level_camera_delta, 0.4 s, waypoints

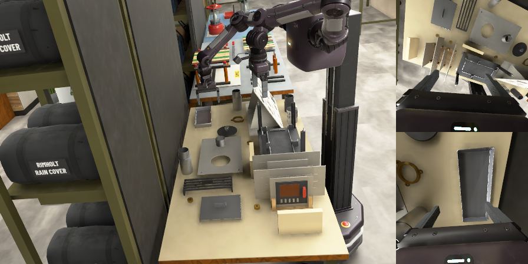R -63 958 2112, 0 100 0, -100 0 1, 110. L 171 619 1424, 0 100 0, -19 0 98, 110. Base. Camera 1061, -7 48 87, 99 14 0

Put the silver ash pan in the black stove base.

R496504502500501499500 L494502502500500500500 B534492500
